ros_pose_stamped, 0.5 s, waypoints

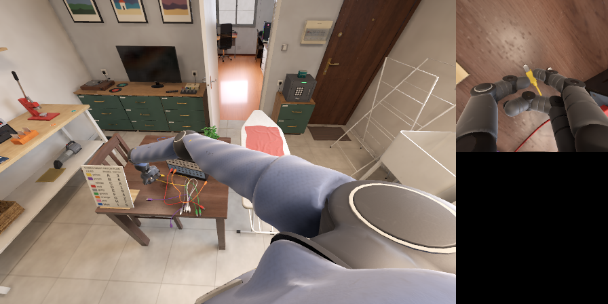R 1019 19 777, 32 -8 -94, 22 -96 15, 0, tips 0 -15 167, 15 10 175, -15 -25 119. Base. Camera 130 -48 1732, 61 -39 -69, -54 -84 0
pose: {position: {x: 1.0189, y: 0.0190, z: 0.7771}, orientation: {x: 0.978, y: 0.121, z: 0.158, w: 0.058}}
gripper: {position: 0.0000}
thumb: {thumb_x: 0.0000, thumb_y: -0.0150, thumb_z: 0.1667}
index: {index_x: 0.0152, index_y: 0.0099, index_z: 0.1753}
middle: {middle_x: -0.0152, middle_y: -0.0254, middle_z: 0.1193}
base: {forward: 0.0000, left: 0.0000, turn_left: 0.000}

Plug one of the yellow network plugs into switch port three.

pose: {position: {x: 1.0306, y: 0.0288, z: 0.7726}, orientation: {x: 0.977, y: 0.118, z: 0.169, w: 0.052}}
thumb: {thumb_x: 0.0000, thumb_y: -0.0091, thumb_z: 0.1636}
index: {index_x: 0.0152, index_y: -0.0009, index_z: 0.1712}
middle: {middle_x: -0.0152, middle_y: -0.0254, middle_z: 0.1192}
